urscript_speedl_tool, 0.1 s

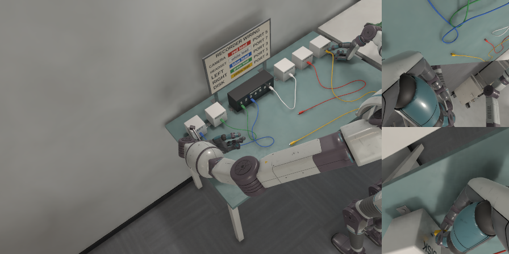R 551 1513 1590, -91 20 37, 11 96 -26, 0, tips 25 45 153, 24 70 155, 9 56 80. L -30 1345 930, 91 -41 3, -41 -91 -6, 11, tips 21 -36 153, 23 -80 155, 9 -54 93. Base. Camera 1560, -15 79 60, 98 19 0

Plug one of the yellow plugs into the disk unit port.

speedl(in_tool([-0.001, 0.001, 0.007, 0.00, 0.00, 0.00]), a=5) # right
rq_move(255) # right
set_thumb([0.000, 0.000, 0.000]) # right
set_index([0.000, 0.000, 0.000]) # right
set_middle([0.000, 0.000, 0.000]) # right
speedl(in_tool([0.000, 0.000, 0.000, 0.00, 0.00, 0.00]), a=5) # left
rq_move(232) # left
set_thumb([0.000, 0.000, 0.000]) # left
set_index([0.000, 0.000, 0.000]) # left
set_middle([0.000, 0.000, 0.000]) # left
set_base([0.000, 0.000, 0.00])
